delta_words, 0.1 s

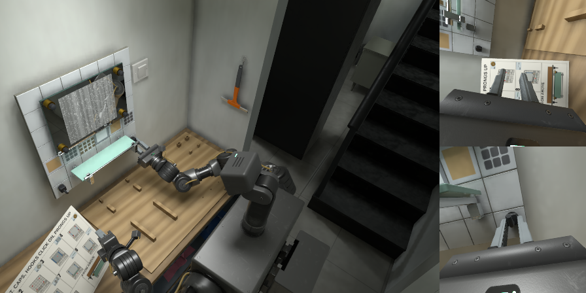R -259 1053 1048, -79 -22 57, 58 0 81, 21. L -297 1089 595, -61 42 67, 33 90 -27, 30. Base. Camera 1315, 8 70 71, 99 -12 0

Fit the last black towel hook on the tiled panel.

R left 1 tipaway 0 open 15 L left 1
